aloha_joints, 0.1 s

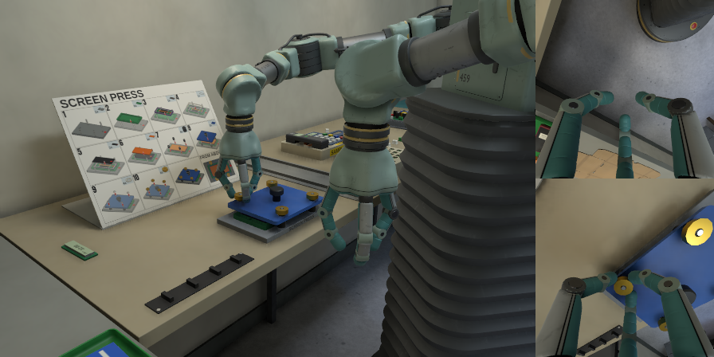R joints 80 19 -93 72 -127 98 56, 578 -100 856, -1 0 -100, -85 53 0, 24, tips 0 -21 146, 16 5 145, -11 18 145. L joints 109 51 -124 112 -109 80 -130, 452 291 921, 0 0 -100, -96 -29 0, 36, tips 0 26 146, 23 -13 147, -23 -13 147. Torso joints 374. Base. Camera 675 832 1229, -16 -93 -34, -99 16 0
[1.903, 0.897, -2.173, 1.955, -1.902, 1.405, -2.268, 0.26, 0.000, 0.026, 0.146, 0.023, -0.013, 0.147, -0.023, -0.013, 0.147, 1.404, 0.326, -1.619, 1.261, -2.217, 1.719, 0.976, 0.17, 0.000, -0.021, 0.146, 0.016, 0.005, 0.145, -0.011, 0.018, 0.145, 0.374, 0.000, 0.000, 0.000]

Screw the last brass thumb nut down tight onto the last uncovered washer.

[1.904, 0.898, -2.173, 1.956, -1.903, 1.405, -2.267, 0.26, 0.000, 0.027, 0.146, 0.023, -0.014, 0.147, -0.023, -0.013, 0.146, 1.402, 0.328, -1.612, 1.265, -2.217, 1.715, 0.992, 0.22, 0.000, -0.025, 0.146, 0.020, 0.009, 0.145, -0.018, 0.019, 0.145, 0.374, 0.000, 0.000, 0.000]
